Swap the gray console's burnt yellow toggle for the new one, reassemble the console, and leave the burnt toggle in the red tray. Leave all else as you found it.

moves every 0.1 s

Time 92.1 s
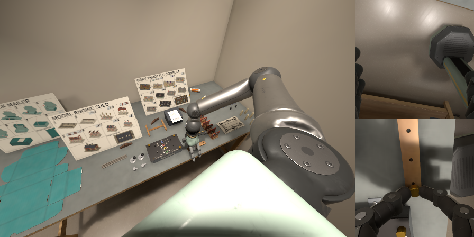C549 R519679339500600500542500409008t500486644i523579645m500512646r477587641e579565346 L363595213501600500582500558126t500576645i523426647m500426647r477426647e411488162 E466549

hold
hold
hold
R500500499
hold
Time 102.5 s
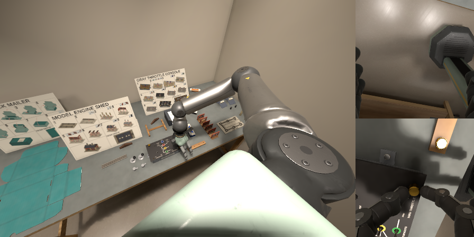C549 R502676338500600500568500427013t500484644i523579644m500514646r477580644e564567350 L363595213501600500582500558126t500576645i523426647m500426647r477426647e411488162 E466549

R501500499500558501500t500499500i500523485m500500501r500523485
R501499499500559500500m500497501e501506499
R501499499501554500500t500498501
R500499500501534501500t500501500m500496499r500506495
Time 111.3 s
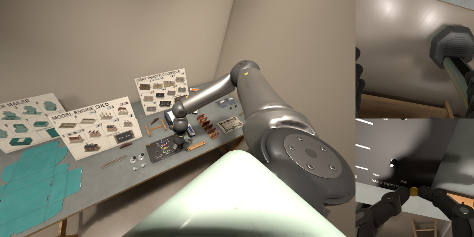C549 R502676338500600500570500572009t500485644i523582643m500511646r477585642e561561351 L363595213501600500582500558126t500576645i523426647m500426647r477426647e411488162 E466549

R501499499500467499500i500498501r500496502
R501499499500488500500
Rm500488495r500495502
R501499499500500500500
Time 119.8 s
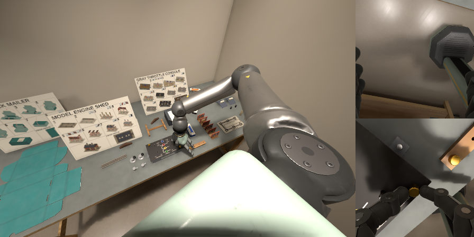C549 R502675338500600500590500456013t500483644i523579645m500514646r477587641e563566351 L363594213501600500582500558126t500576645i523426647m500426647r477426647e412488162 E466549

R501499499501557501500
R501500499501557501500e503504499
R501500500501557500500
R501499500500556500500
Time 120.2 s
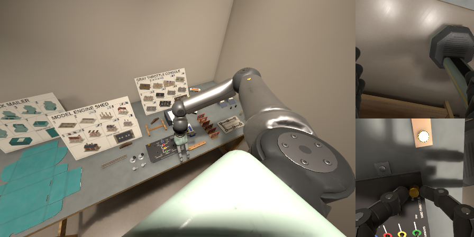C549 R502675338500600500524500403013t500483644i523579645m500514646r477587641e565568350 L363594213501600500582500558126t500576645i523426647m500426647r477426647e412488162 E466549

R501499499500557501500i500523484m500501500r500514489
R501500499501558500500t500503500r500515488e501505499
R501500499501553500500t500499501r500514489
R500499500501534500500t500502499i500507494m500495498r500508493
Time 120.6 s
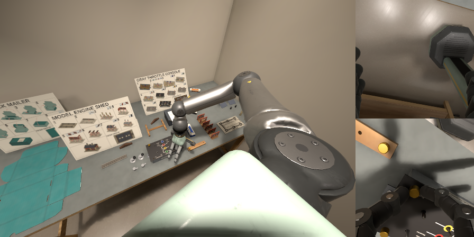C549 R502675338500600500443500418013t500484645i523599632m500514646r477597634e566571349 L363595213501600500582500558126t500576645i523426647m500426647r477426647e411488162 E466549

R501500499500508500500t500505498i500497502m500490496r500502498
R500499499500477500500t500507497i500495504m500487495r500495504
R501499500499454500500i500494505r500494505e498493502
R501499500499444500500i500494505r500494505
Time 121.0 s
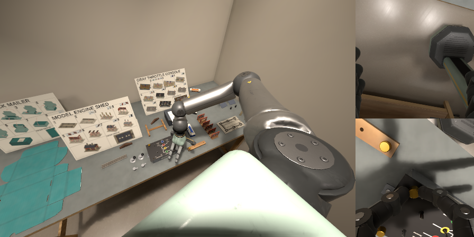C549 R502675338500600500456500410010t500484644i523597633m500511645r477598633e566571350 L363595213501600500582500558126t500576645i523426647m500426647r477426647e411488162 E466549

R500499500500443500500t500507498i500493505r500494505
R500499499500442500500i500493504r500493505
R500499499499443500500i500493504e496493502
R500499499499442499500i500493504r500497502
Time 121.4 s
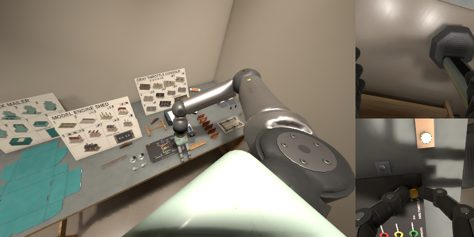C549 R502675338500600500549500413009t500485644i523589639m500511645r477588640e565568350 L363594213501600500582500558126t500576645i523426647m500426647r477426647e411488162 E466549

R500499498500442499500
R500499498500443500500i500495503e497492502
R501499498499444500500i500495503
R501499499499443499500i500495503
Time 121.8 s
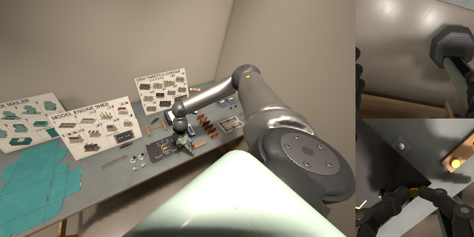C549 R502675338500600500596500471009t500485644i523584642m500512645r477587642e563565351 L363594213501600500582500558126t500576645i523426647m500426647r477426647e412488162 E466549

R501499499499442499500i500495503r500502499
R502499498499443500500e496492501
R502499498499443500500
R502499499500443500500
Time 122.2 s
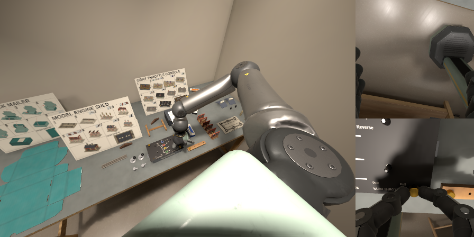C549 R502676338500600500584500555009t500485644i523579645m500512646r477588641e561562351 L363595213501600500582500558126t500576645i523426647m500426647r477426647e411488162 E466549

R502499499500447500500t500505498m500492497
R502499499500466499500t500502499m500497499
R502499499500492499500t500499500m500501500
R502499499500523500500e501502500
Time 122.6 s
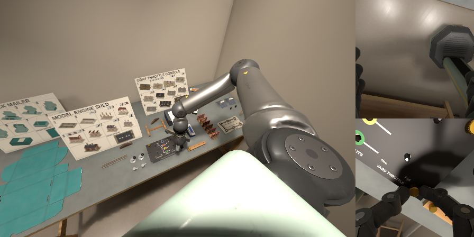C549 R502676338500600500536499593010t500485644i523578645m500512646r477589640e560561351 L363595213501600500582500558126t500576645i523426647m500426647r477426647e411488162 E466549

R501500499500547501500t500499500
R500500499500557501500t500499500m500500499
R501499499501558501500e502505499
R501499499501558500500
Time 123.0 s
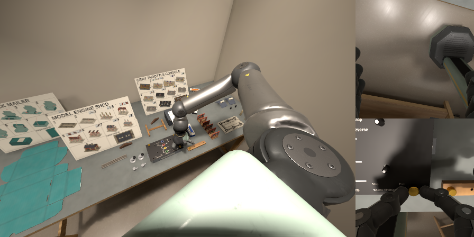C549 R503675338500600500592500539013t500483644i523578645m500513645r477589640e562563351 L363594213501600500582500558126t500576645i523426647m500426647r477426647e411488162 E466549

R500500500501559500500
R500500500501559501500
R500499499501559501500e501505499
R501499499500557501500
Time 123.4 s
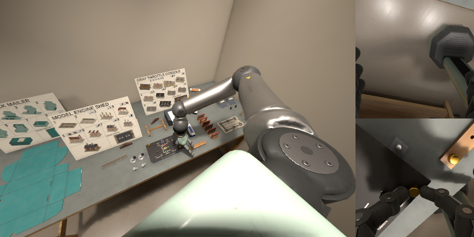C549 R502675338500600500588500453013t500483645i523578645m500514645r477589640e564566350 L363595213501600500582500558126t500576645i523426647m500426647r477426647e411488162 E466549

R501500500500558500500
R501500500501558500500
R500499499501558500500e501506499
R500499499501559501500
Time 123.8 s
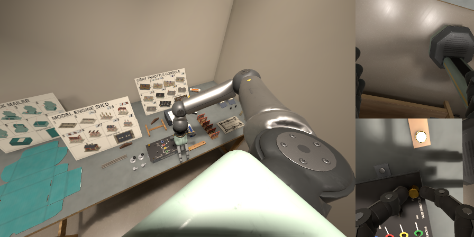C549 R502675338500600500520500402013t500483645i523578645m500514645r477589640e565569350 L363595213501600500582500558126t500576645i523426647m500426647r477426647e411488162 E466549

R501500499501559501500i500525484m500502501r500514489
R501500500500557500500t500504500m500498501e501503500
R501500500500553500500
R501499500501534500500m500497501
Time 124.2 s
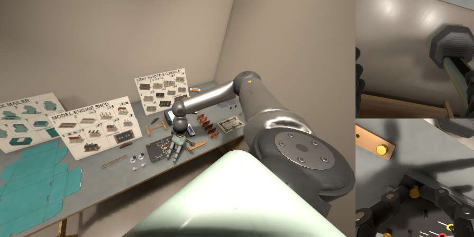C549 R502675338500600500439500421012t500484645i523600631m500514646r477601631e566571349 L363594213501600500582500558126t500576645i523426647m500426647r477426647e412488162 E466549

R501499499500509500500t500501500m500499500
R500500499500477500500t500503498i500499501m500493497r500499500
R500500500500453500500t500506497i500495504m500489495r500496504
R500499500499444500500t500508497i500494505m500488495r500494505e496493502
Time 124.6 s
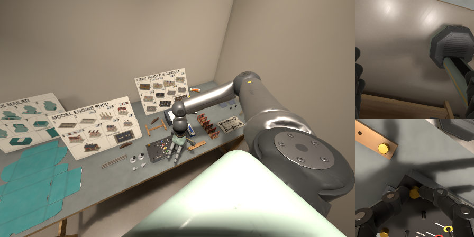C549 R502675338500600500461500408010t500485644i523601631m500512646r477600631e566571349 L363594213501600500582500558126t500576645i523426647m500426647r477426647e412488162 E466549

R500499499499442500500i500494505r500494505
R500499499500441500500i500494505r500494505
R500499499500441500500i500494505r500494505
R500499498499441500500i500493505r500493505e494492502
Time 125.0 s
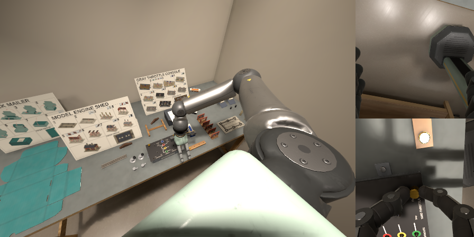C549 R502675338500600500546500411009t500485644i523594636m500512646r477594636e565569350 L363594213501600500582500558126t500576645i523426647m500426647r477426647e411488162 E466549

R500499498499441499500
R501499498500442499500
R501499497499442500500i500497502r500497502
R501499497499441500500e497491502
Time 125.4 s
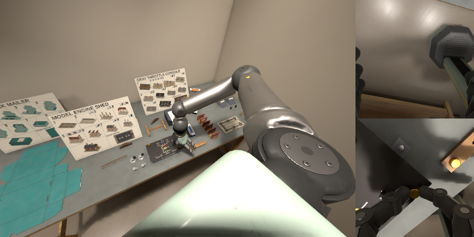C549 R502675338500600500595500469009t500485644i523589640m500512646r477589640e564566350 L363595213501600500582500558126t500576645i523426647m500426647r477426647e412488162 E466549

R502499498499442499500
R502499498500442499500
R502499498499442499500
R503499498499442499500
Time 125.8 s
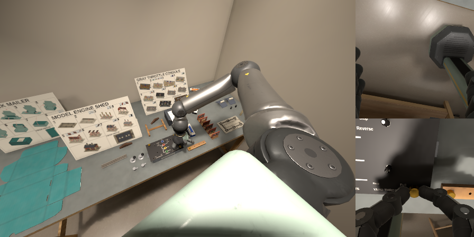C549 R502675338500600500578500563009t500485644i523587641m500512646r477587641e562562351 L363594213501600500582500558126t500576645i523426647m500426647r477426647e412488162 E466549

R503499499499446500500e495492500
R503499499499465500500 Le497499502
R503499499500488500500
hold
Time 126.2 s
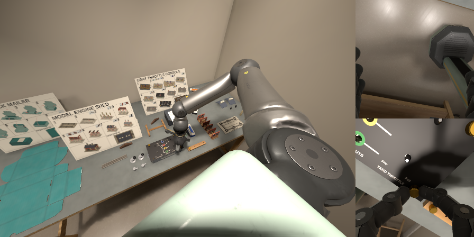C549 R502675338500600500535500594009t500485645i523587641m500512646r477587641e561560351 L363595213501600500582499558126t500576645i523426647m500426647r477426647e412488162 E466549

hold
R503500499500500499500t500506498m500492497
R503500499500504499500t500502499m500497499
R502499498500525500500t500499500m500501500
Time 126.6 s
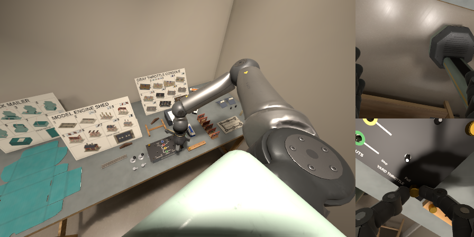C549 R502675338500600500535500593009t500485645i523587641m500512646r477587641e561561351 L363595213501600500582500558126t500576645i523426647m500426647r477426647e412488162 E466549

R502500498500548500500e504505500
R502500499501557501500t500499500m500501500
R501499499501559501500t500499500
R501500499501559500500t500498500m500501500e502505500
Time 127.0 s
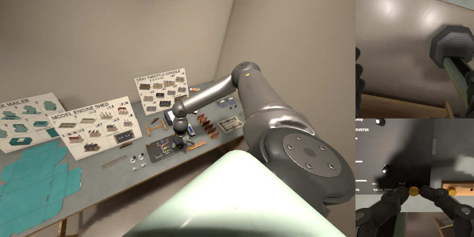C549 R503675338500600500592500539013t500483645i523587641m500514646r477587641e563564351 L363594213501600500582500558126t500576645i523426647m500426647r477426647e412488162 E466549

R500500500501559500500
R500500500501558501500
R500500500500558501500
R501499500500558501500i500504498m500501500r500504498e502504499
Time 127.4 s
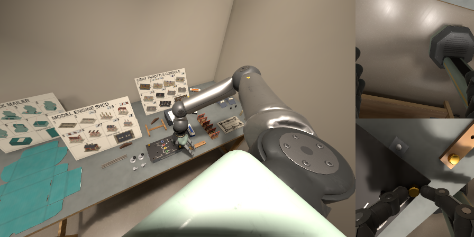C549 R502675338500600500589500454015t500482645i523587641m500515646r477587641e564567350 L363595213501600500582500558126t500576645i523426647m500426647r477426647e412488162 E466549

R501499499501559500500i500506496r500506496
R500499499501557500500i500507495m500501500r500507495
R500500499500558501500t500501500i500513490m500499500r500513490
R501500499500559500500t500504500m500495500e502505499
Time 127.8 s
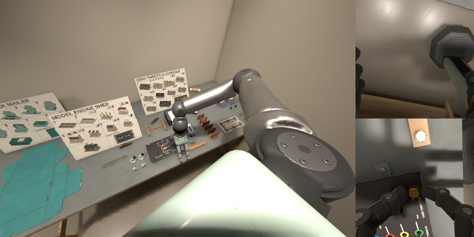C549 R502675338500600500519500402016t500482645i523593637m500515646r477593637e566569350 L363594213501600500582500558126t500576645i523426647m500426647r477426647e412488162 E466549

R501500500501554500500
R501500500501534500500t500499500m500495500
R501500499500515500500t500502500m500497499
R501500500500526500500t500506498i500500499m500490496r500500499
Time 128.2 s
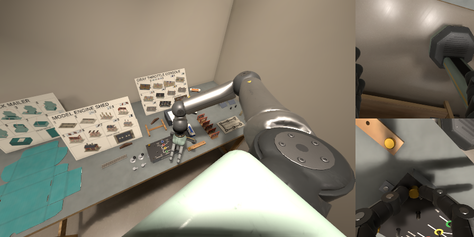C549 R502675338500600500465500406012t500483645i523600631m500512647r477600631e566571350 L363595213501600500582500558126t500576645i523426647m500426647r477426647e411488162 E466549

R501500500501542500500t500511496i500497503m500485493r500497503
R501500500501531500500t500512495i500494505m500483492r500494505
R501499500500508501500t500512495i500493505m500482492r500493505e500498500
R501499500500478500500i500493505m500483492r500493505
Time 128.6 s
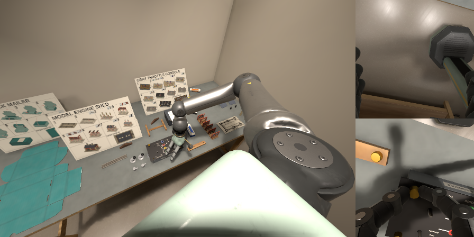C549 R502675338500600500431500428008t500485644i523596635m500511646r477596635e567572349 L363595213501600500582500558126t500576645i523426647m500426647r477426647e411488162 E466549

R501499500500453500500
R501499500499443500500i500494504r500494504
R501499500499441500500e495493502
R500499499500442500500
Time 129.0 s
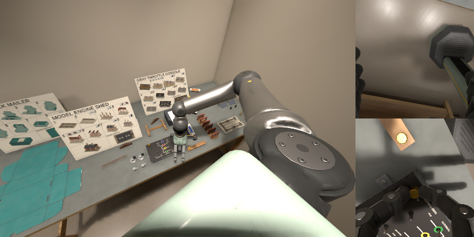C549 R502675338500600500504500400008t500486644i523588640m500511646r477588640e566570350 L363595213501600500582500558126t500576645i523426647m500426647r477426647e411488162 E466549

R500499499500442500500
R500499499500442499500e493494502
R500499499500441499500
R501499498499442500500
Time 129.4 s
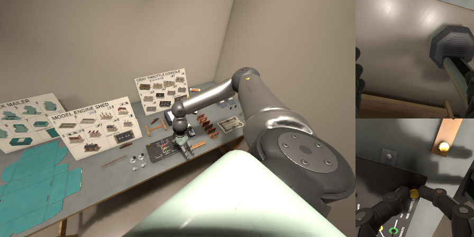C549 R502676338501600500579500439008t500486644i523586641m500511646r477586641e564567350 L363595213501600500582500558126t500576645i523426647m500426647r477426647e411488162 E466549

R501499498499441500500e497491502
R501499499499441500500i500498501r500499501
R501499498499442499500
R502499498500442499500
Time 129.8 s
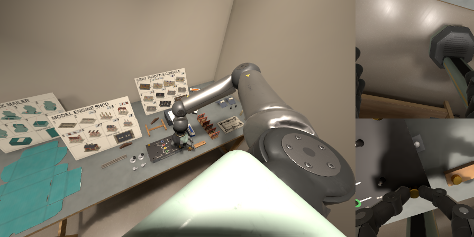C549 R502675338500600500597500524008t500486644i523585642m500511646r477586642e562564351 L363594213501600500582500558126t500576645i523426647m500426647r477426647e412488162 E466549

R502499498500442500500i500498501r500502498
R502500498499442500500e494491501
R502500499499445499500
R502499499500466499500
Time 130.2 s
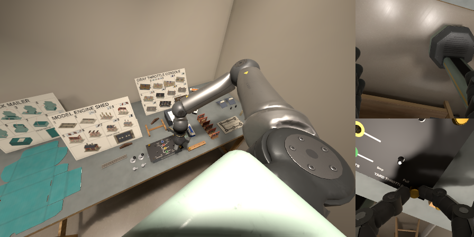C549 R502675338500600500545500589008t500486644i523583643m500511646r477584643e560561351 L363595213501600500582500558126t500576645i523426647m500426647r477426647e412488162 E466549

R503499499500489500500
hold
hold
hold
